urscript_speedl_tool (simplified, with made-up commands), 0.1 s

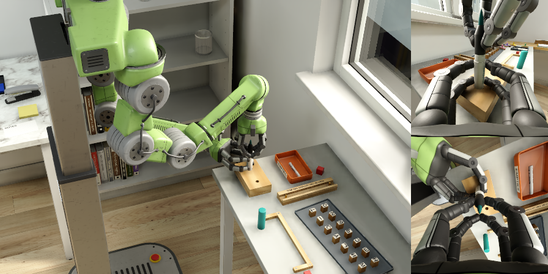R 143 1254 1532, 0 100 0, 100 0 1, 11, tips 18 -13 146, 18 14 146, -18 5 146, -18 -5 146. L 140 1314 1552, 81 0 -59, -59 0 -81, 13, tips 19 14 145, 18 -14 146, -18 -14 146, -18 14 145. Base. Camera 1382, 0 61 79, 100 1 0

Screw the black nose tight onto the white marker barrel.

right: speedl(in_tool([-0.001, -0.006, -0.001, -0.01, -0.02, 0.24]), a=5)
right: rq_move(255)
right: set_thumb([0.000, -0.090, 0.040])
right: set_index([0.000, 0.130, 0.060])
right: set_middle([0.000, 0.135, 0.075])
right: set_ring([0.000, -0.135, 0.075])
left: speedl(in_tool([0.000, 0.000, 0.000, 0.00, 0.00, 0.00]), a=5)
left: rq_move(254)
left: set_thumb([0.000, 0.000, 0.000])
left: set_index([0.000, 0.000, 0.000])
left: set_middle([0.000, 0.000, 0.000])
left: set_ring([0.000, 0.000, 0.000])
set_base([0.000, 0.000, 0.00])
